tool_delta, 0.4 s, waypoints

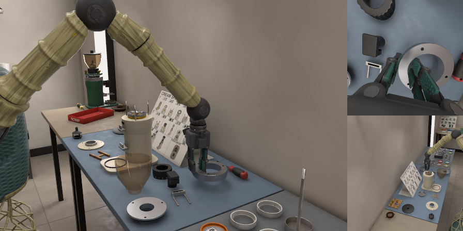R 86 516 1112, -1 100 -1, 96 1 29, 29. Base. Camera 594, 0 27 96, 100 1 0

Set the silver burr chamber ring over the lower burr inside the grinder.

R578441372498500493471 B500500500
